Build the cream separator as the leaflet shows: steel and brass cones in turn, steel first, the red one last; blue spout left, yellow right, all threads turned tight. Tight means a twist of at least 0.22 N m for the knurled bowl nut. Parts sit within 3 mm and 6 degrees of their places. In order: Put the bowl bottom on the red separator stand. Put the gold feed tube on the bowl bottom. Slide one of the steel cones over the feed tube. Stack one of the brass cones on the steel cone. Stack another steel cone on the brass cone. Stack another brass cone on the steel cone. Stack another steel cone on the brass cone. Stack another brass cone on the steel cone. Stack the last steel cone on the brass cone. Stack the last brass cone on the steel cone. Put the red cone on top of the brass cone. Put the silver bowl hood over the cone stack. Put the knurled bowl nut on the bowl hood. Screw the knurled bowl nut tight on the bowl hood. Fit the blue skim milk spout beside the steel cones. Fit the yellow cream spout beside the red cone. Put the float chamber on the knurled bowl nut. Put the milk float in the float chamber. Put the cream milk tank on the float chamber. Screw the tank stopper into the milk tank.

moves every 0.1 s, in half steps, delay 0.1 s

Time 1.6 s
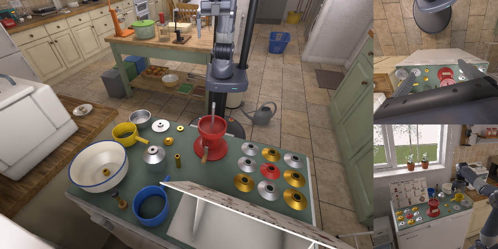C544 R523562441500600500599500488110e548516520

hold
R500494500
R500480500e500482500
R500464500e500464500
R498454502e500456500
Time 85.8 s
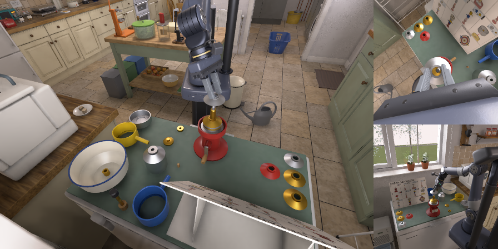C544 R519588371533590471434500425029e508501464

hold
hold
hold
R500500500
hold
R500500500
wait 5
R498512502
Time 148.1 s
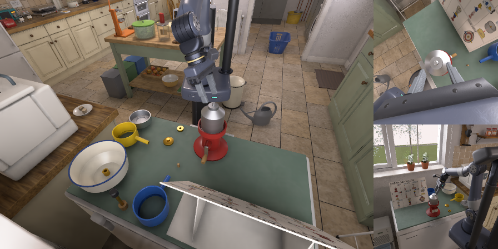C544 R514592375533592478445500416054e507502462

R474510525505472507500
R477516522505470507500
R474522525504468510500
R474528527502466510500
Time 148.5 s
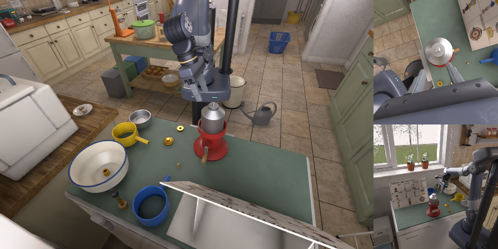C544 R508593380533594487462500407054e506502461

R474536527502464510500
R474542525502466510500
R471546523502466510500
R470552525502464512500
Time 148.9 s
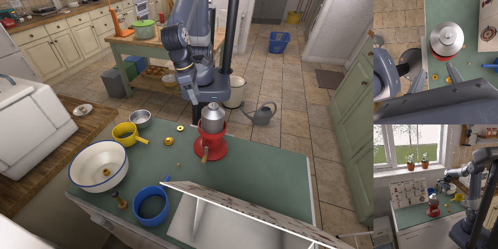C544 R502601385528596496488500401054e504503458

R472558525500464512500
R474558525500466510500
R473558523497466509500
R475554520498466511500
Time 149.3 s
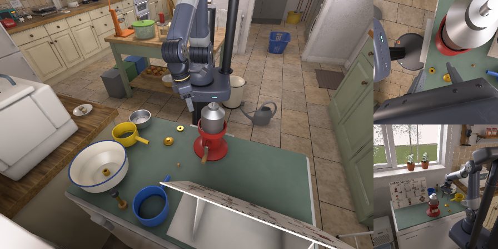C544 R495614391519598504518500402054e502504452

R477550518498466511497
R479550518495466509500
R479552518495466509500
R477552518495466509500
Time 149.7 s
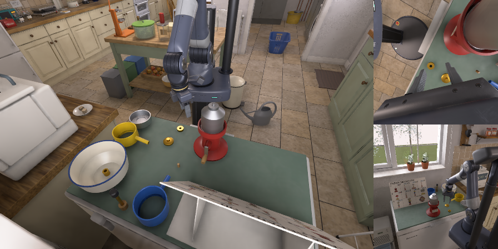C544 R490626395511599505543500410051e500507447

R477554518493466509500
R477556518493468509500
R479552518495472507500
R482542513495478505500
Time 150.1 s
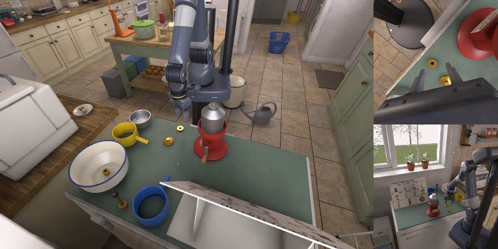C544 R485639398503600502565500424051e497510440

R486530511496484503500
R493514507498492502500
hold
hold
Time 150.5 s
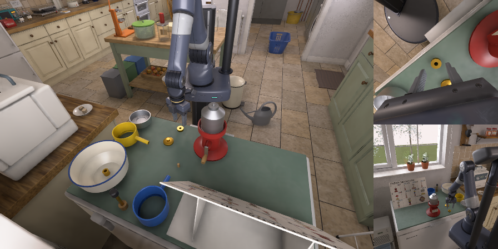C544 R482646400500600500574500432051e494512436

R500500500
hold
hold
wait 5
R498516500
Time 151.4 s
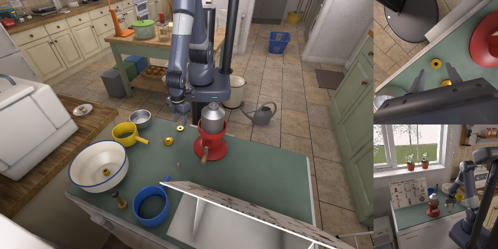C544 R482646400500600500574500432051e495512436

R498534498500500500494
R498542498
R498540498500500500492
R500534500
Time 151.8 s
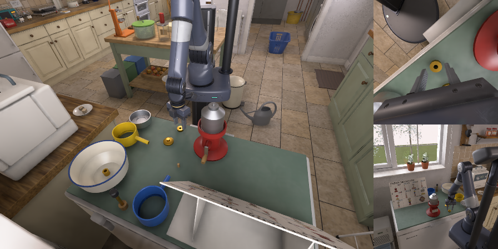C544 R482653400500600500574500432041e492516431

R500524502
R500510502
hold
hold
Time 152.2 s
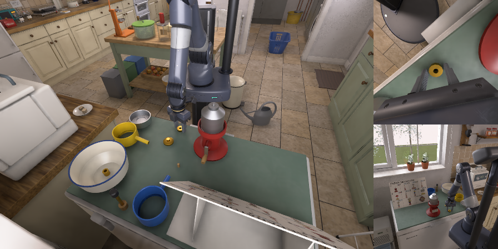C544 R482657400500600500574500432041e491519426

R500500500500500500460
R500500500500500500460
R498500500500500500461
hold
hold
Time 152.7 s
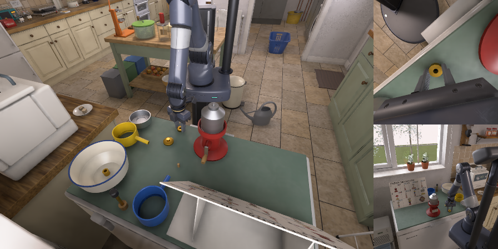C544 R482658400500600500574500432031e491520426

R500498502
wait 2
R500486500498496500500
R500470500498490500500
R502458500500480500500
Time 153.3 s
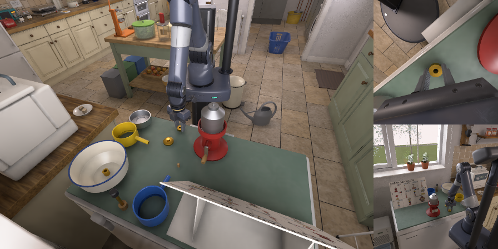C544 R482656400500600500575500434030e491519427

R506452497502470500500
R509448494500466500500
R510444490500464500500
R512444490500464500500
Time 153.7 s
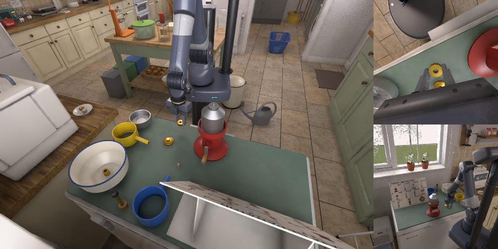C544 R483645399500600500588500453030e495513435

R514442487500464500500
R518440487500464498500
R520440484500464498500
R519438483500464500500
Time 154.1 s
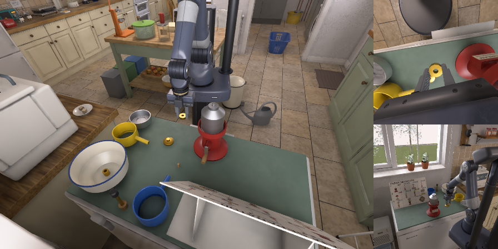C544 R487632396500600500598500479030e500507445

R521436480500462500500
R521438480500464500500
R521442482500464500500
R523444482500464500500
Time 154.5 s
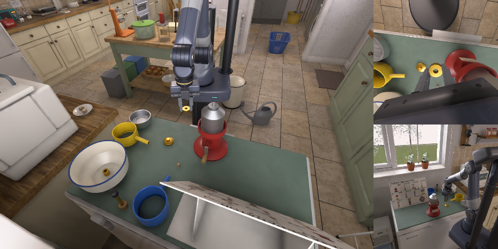C544 R491620392500600500600500504030e504504453

R523442480500464500500
R525438478500464500500
R525442480502464500500
R525446480500464498500
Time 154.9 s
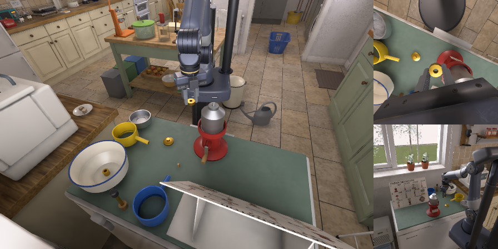C544 R497606388500600500595500531030e507503458

R525450478500464498500
R525458480500464500500
R525464480500464500500
R525468480500464500500
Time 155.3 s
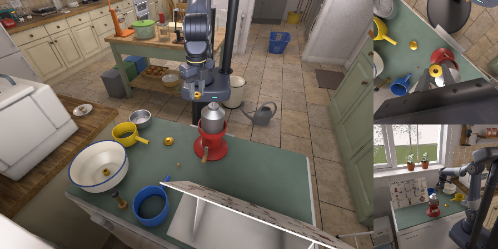C544 R503596383500600500583500556030e509502459

R525476480500464500500
R523484482500466500500
R521488482500470498500
R528494475500472498500
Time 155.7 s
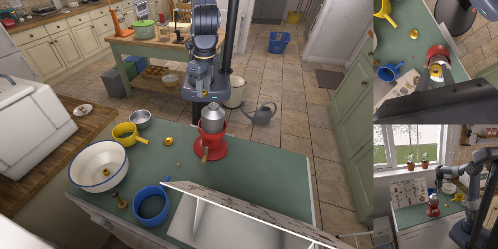C544 R509590378500600500562500578030e510503458

R537500469500472500500
R534504472500476500500
R525508480500480500500
R512512490500486500500
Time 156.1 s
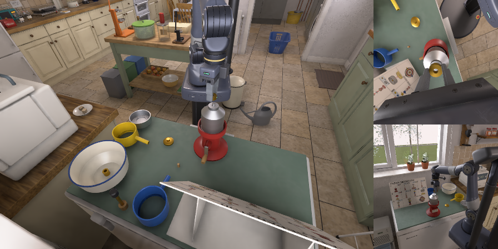C544 R516590372500600501545500589030e511504452

R504514497498492498500
R500508500498496498500
hold
hold
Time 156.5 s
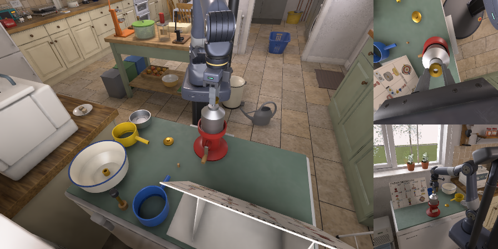C544 R518593371500600500540500592030e512505450

R498500502
hold
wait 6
R500504502
R501512504
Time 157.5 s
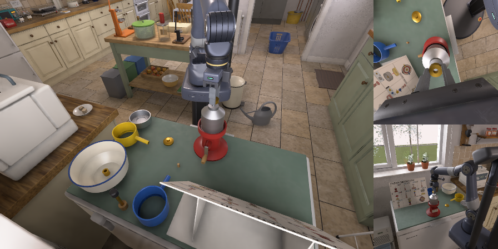C544 R517593371500600500540500592030e512505450

R501516504
R498514502
R500510500
hold
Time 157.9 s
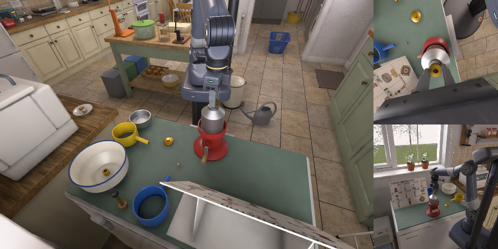C544 R518596371500600500540500592030e512505449

hold
R500506500500544500500
R500506500500588500500
R500506500500604500500
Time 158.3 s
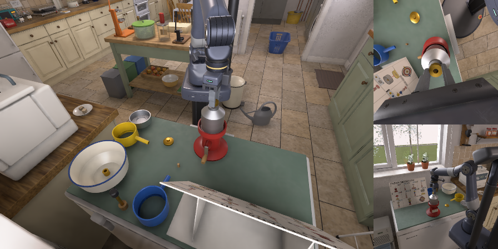C544 R518596371500600500551500586030e512505449

R500506500500604500500
R500506500500606500500
R500506500500606500500
R500504500500606500500
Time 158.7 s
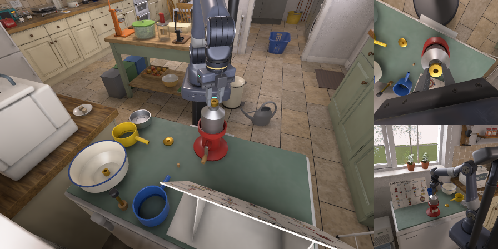C544 R518596371500600500597500524030e512505449

R500504500500606500500
R500504500500604500500
R500504500500604500500
R500504500500606500500
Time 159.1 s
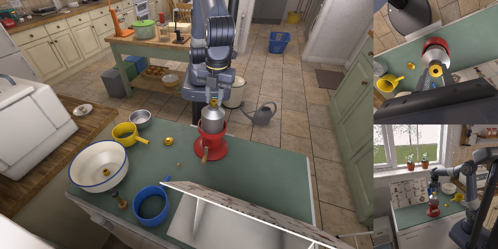C544 R518596371500600500585500448030e512505449

R500504500500606500500
R500504500500604500500
R500504500500606500500
R500504500500608500500
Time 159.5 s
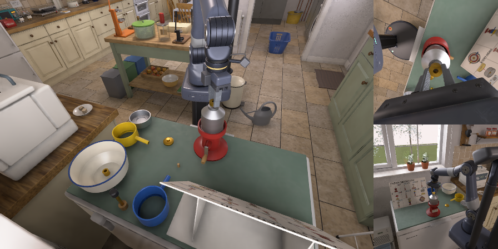C544 R518596371500600500523500403030e512505449

R500502500500606502500
R500502500500604502500
R500502502500606500500
R500502502500608500500
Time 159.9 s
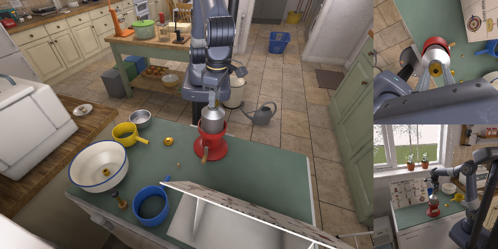C544 R518596371500600500447500415030e512505449

R500502502500598500500
R500502502500562500500
hold
R500502502500504500500
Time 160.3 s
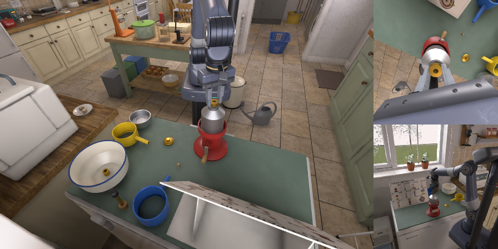C544 R518596371500600500407500464030e512505449

hold
hold
R500502502500500500511
hold
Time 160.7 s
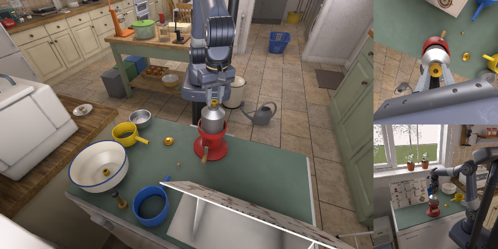C544 R518596371500600500405500468030e512505449

hold
R498500500
R498498500500478500500
R498498500500436500500
